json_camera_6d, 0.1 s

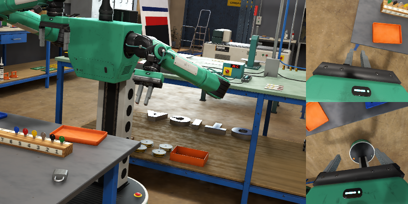R -409 -234 1671, -10 97 24, -91 -18 38, 110. L -42 -3 1540, -26 91 -33, -94 -16 29, 23. Camera 499, 9 -97 -24
{"right": {"position": [-0.409, -0.234, 1.671], "rotation": [-0.412, 0.179, -0.894, -0.906, -0.184, 0.381], "gripper": 0.110}, "left": {"position": [-0.042, -0.003, 1.540], "rotation": [-0.204, -0.387, -0.899, -0.945, -0.163, 0.285], "gripper": 0.023}}

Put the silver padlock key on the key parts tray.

{"right": {"position": [-0.410, -0.233, 1.671], "rotation": [-0.412, 0.179, -0.894, -0.906, -0.182, 0.381], "gripper": 0.110}, "left": {"position": [-0.072, 0.005, 1.521], "rotation": [-0.204, -0.389, -0.898, -0.945, -0.162, 0.285], "gripper": 0.023}}
